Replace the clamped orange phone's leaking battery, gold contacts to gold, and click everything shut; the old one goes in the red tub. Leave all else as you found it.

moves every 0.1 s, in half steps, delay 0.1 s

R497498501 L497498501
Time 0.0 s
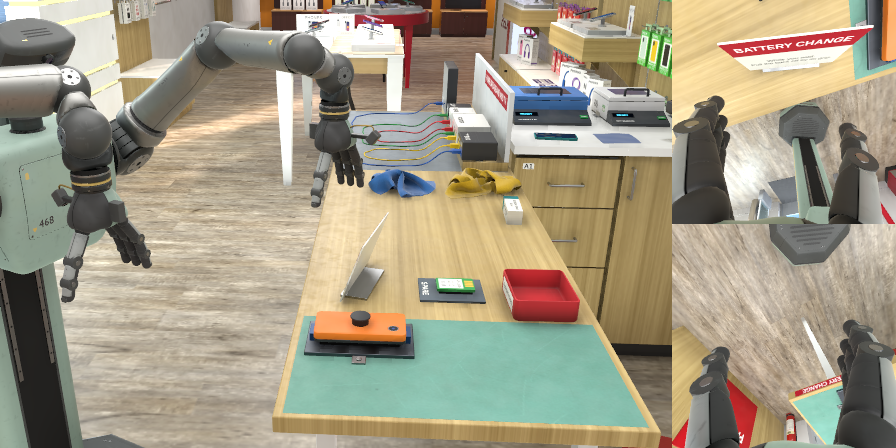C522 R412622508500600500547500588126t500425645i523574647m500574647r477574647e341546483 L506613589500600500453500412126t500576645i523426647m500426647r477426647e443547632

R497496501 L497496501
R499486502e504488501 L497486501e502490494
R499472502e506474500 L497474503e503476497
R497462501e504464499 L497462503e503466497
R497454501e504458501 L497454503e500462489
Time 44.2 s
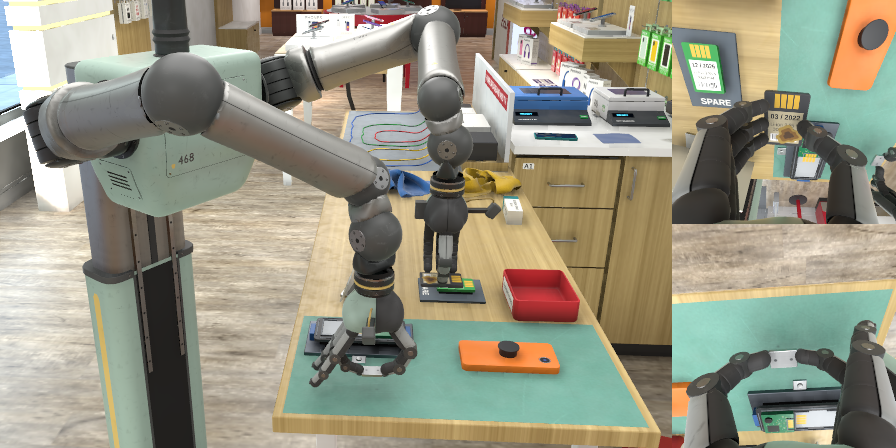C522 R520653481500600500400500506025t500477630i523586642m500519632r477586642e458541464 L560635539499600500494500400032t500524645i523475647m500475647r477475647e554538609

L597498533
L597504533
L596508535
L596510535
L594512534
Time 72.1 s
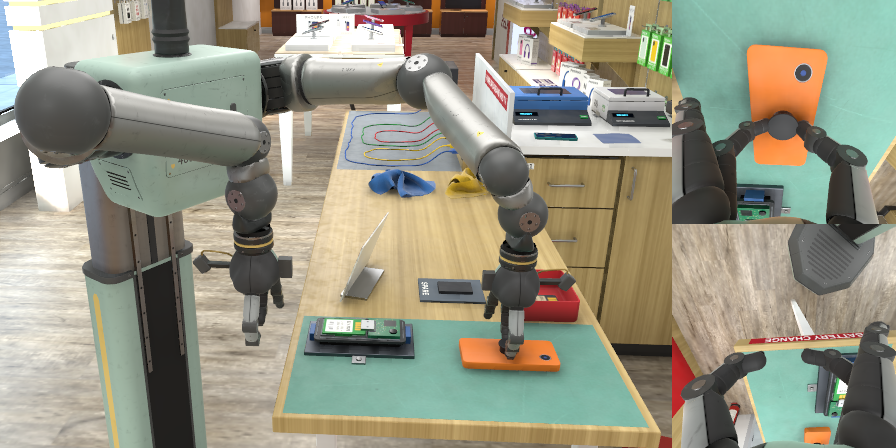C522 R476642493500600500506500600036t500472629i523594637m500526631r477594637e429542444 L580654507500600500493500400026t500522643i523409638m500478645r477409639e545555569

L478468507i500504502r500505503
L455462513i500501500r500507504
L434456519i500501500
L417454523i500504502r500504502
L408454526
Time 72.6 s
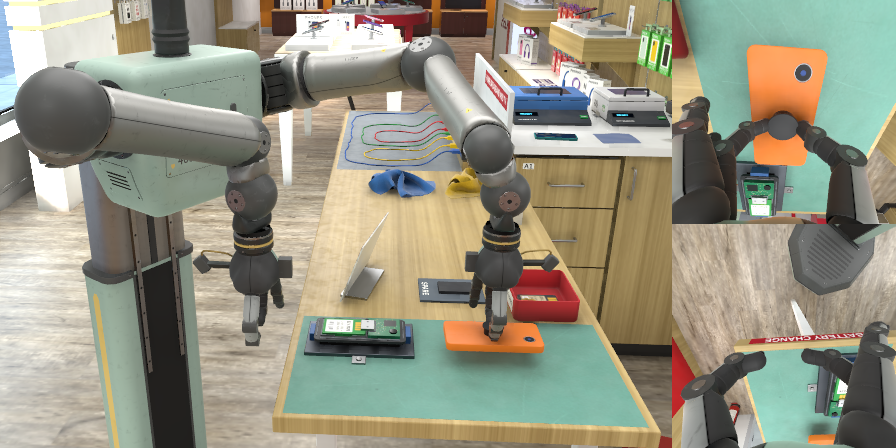C522 R476642493500600500506500600036t500472629i523594637m500526631r477594637e429542444 L568644509500600500493500400026t500522643i523413641m500478645r477418644e549545578

L403460527i500505503r500502501
L399466525e501472526
L399480525e499480515
L397490527
L397502527
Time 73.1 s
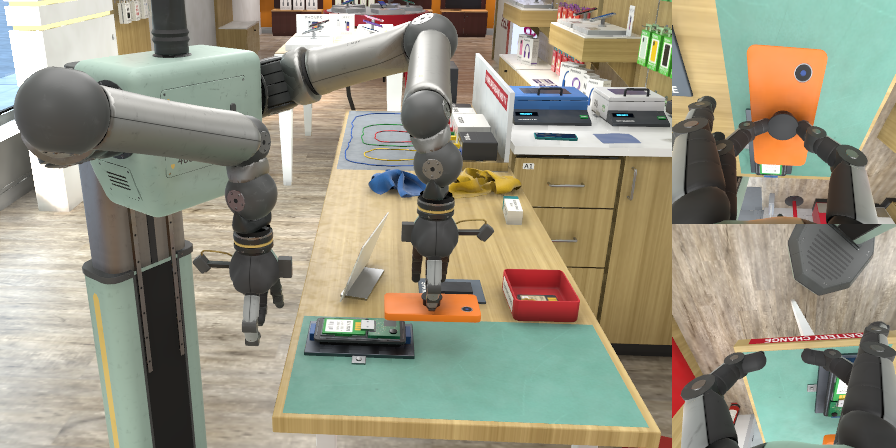C522 R475641493500600500506500600036t500472629i523594637m500526631r477594637e429542444 L541636516500600500493500400026t500522643i523419644m500479645r477420645e550539585

L399510527499498502500
L413520524
L431528520
L458532510
L481530506
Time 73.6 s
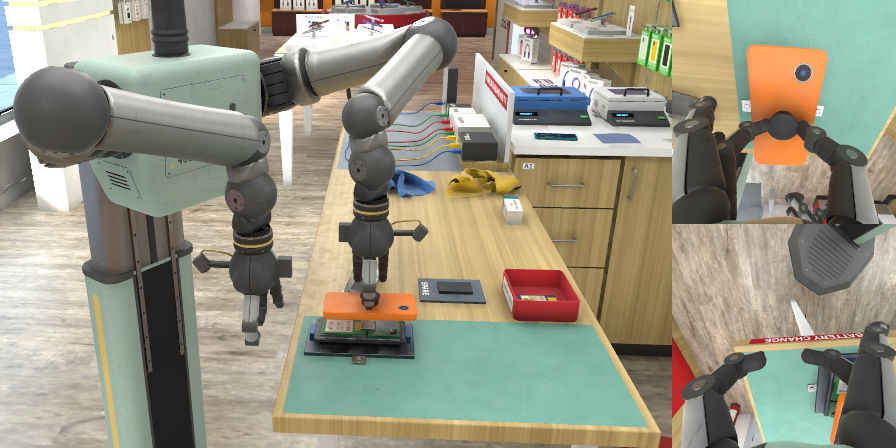C522 R475642493500600500506500600036t500472629i523594637m500526631r477594637e429542444 L519641522500600500494500400026t500522643i523419644m500479645r477420645e550543582

L495524502
L499514502
L499506502
hold
hold
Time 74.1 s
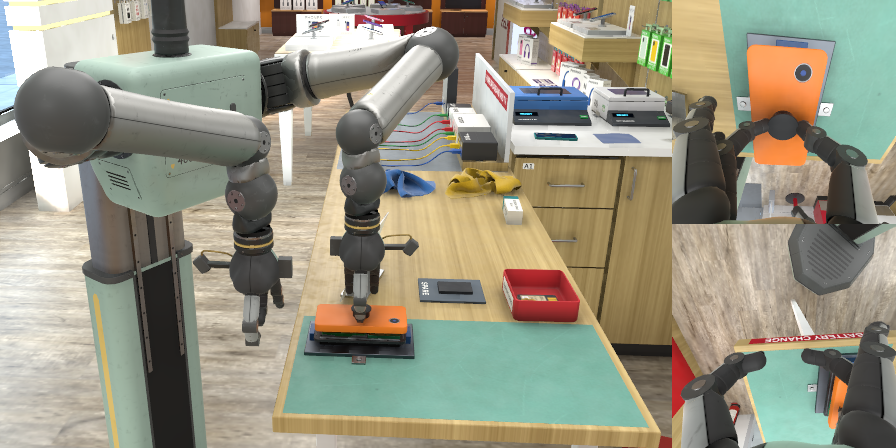C522 R475642493500600500506500600036t500472629i523594637m500526631r477594637e429542444 L518646522500600500494500400026t500522643i523419644m500479645r477420645e550545581

hold
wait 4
L496502499500502500500
L497508497
L497510497501502498500e494498487
L498508499e495498490
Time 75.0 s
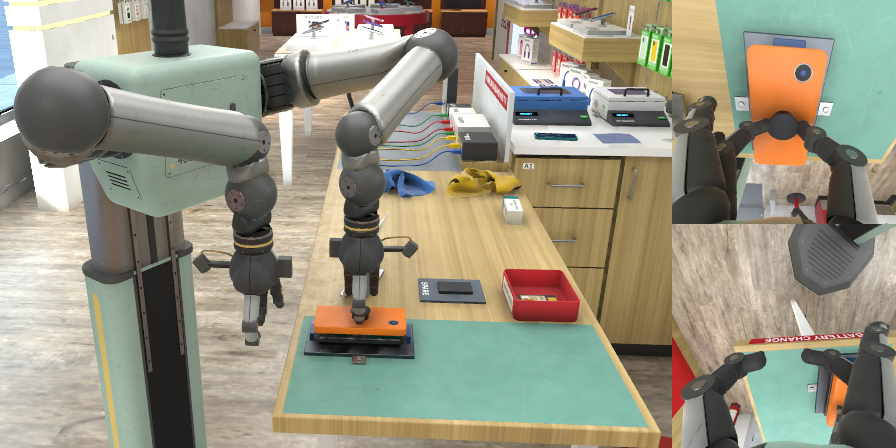C522 R475642493500600500506500600036t500472629i523594637m500526631r477594637e429542444 L517648521500600500493500400026t500522643i523419644m500479645r477420645e549546580

L497506501
L497506503
L499508502
L499510502
L499514504
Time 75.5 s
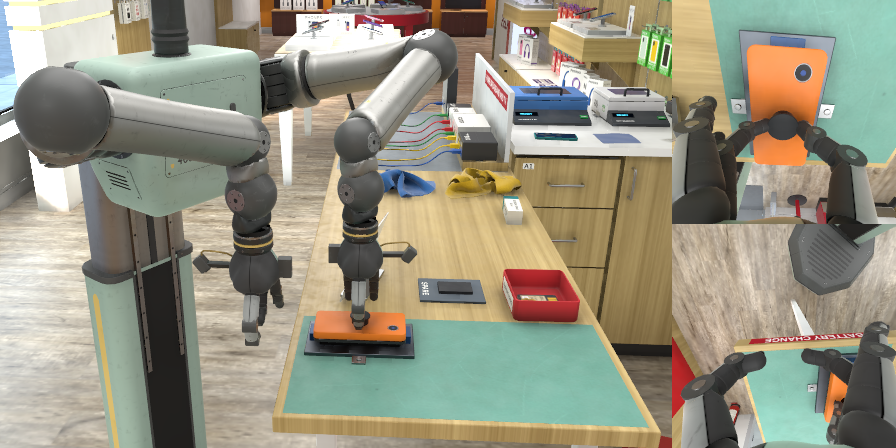C522 R475641493500600500506500600036t500472629i523594637m500526631r477594637e429542444 L517649521500600500492500400026t500522643i523419644m500479645r477420645e549546579

L499518504
L499524502
L499526502
L499528504
hold
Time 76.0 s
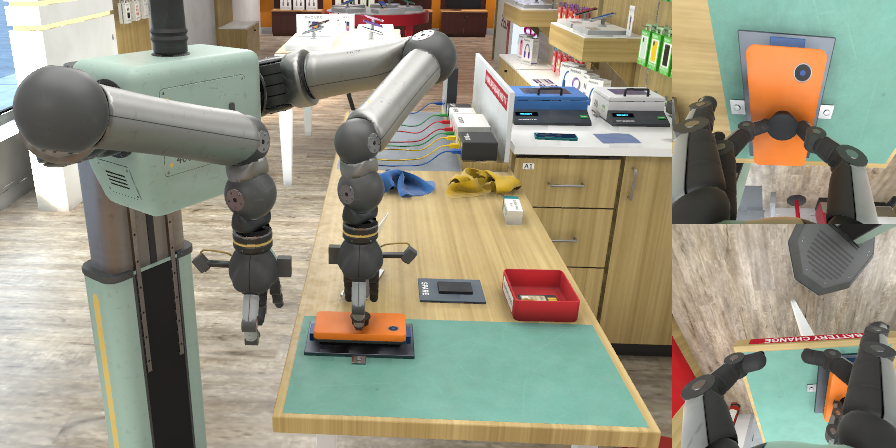C522 R475641493500600500506500600036t500472629i523594637m500526631r477594637e429542444 L517650521501600499492499400026t500522643i523419644m500478645r477420645e549547579

L499520504
L499514504
L499506504
L499498504
L499494504
